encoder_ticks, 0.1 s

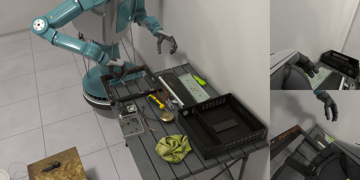R joints -46 38 36 134 81 -46 -54, 295 -350 82, 4 3 -100, 74 67 5, 15, tips 15 28 125, 22 56 125, 4 58 125. L joints 18 0 -49 111 -22 -40 82, 476 -137 142, 21 -82 -53, -98 -17 -12, 46, tips 15 -16 124, 21 -77 125, 4 -77 125. Torso joints 63. Camera 947 -1327 906, -39 68 -62, 90 43 -10
1526,2475,2459,3567,2972,1523,1431,15,15,28,125,22,56,125,4,58,125,2252,2049,1485,3312,1802,1597,2977,46,15,-16,124,21,-77,125,4,-77,125,63

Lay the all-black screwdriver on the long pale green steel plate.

1571,2432,2429,3588,2944,1573,1483,0,16,41,122,21,47,122,4,54,124,2252,2049,1485,3312,1802,1597,2977,46,15,-16,124,21,-77,125,4,-77,125,63
